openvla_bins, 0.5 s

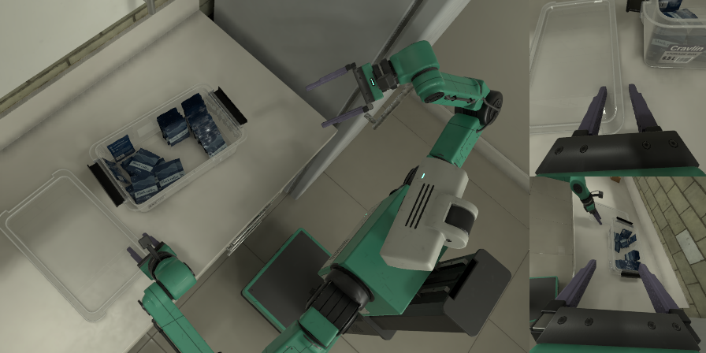R 125 -164 919, -87 35 33, -42 -90 -15, 80. L -331 178 1050, -61 -21 76, 66 -66 35, 41. Camera 2008, 15 -34 -93

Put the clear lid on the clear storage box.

128 128 128 128 128 128 255 127 130 136 128 128 128 130
